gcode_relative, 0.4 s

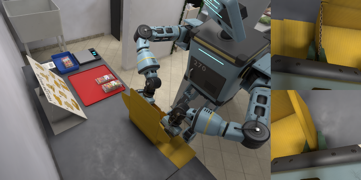R 512 -100 884, 34 0 -94, -4 -100 -2, 13. L 516 126 878, 35 0 -94, -1 -100 0, 6. Base. Camera 972 370 1734, -45 -53 -72, -81 58 9

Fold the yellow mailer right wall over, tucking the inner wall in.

T1 G91 G1 X-0.5 Y-15.0 Z11.8 A-0.1 B0.0 C0.3 S3.0
T2 G91 G1 X-0.4 Y-8.9 Z11.6 A0.0 B0.0 C0.0 S0.0
